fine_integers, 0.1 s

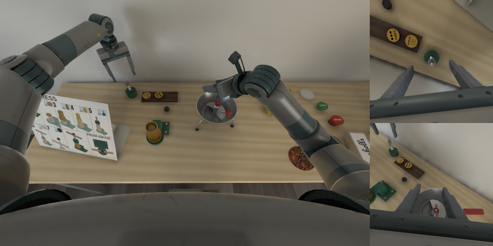R 585 -114 260, 61 35 -71, 50 -87 0, 58. L 756 326 155, 0 0 -100, -51 86 0, 96. Base. Head 0 60. Camera 123 0 750, 50 0 -87, 0 -100 0
58531,-11448,25984,-26398,-7073,-10931,5844,75582,32615,15457,8214,-30279,38,9589,0,0,0,6,10465

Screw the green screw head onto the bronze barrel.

58530,-11457,25981,-26398,-7073,-10928,5844,75614,32641,14034,8216,-30279,38,9589,-8,-18,0,23,10461
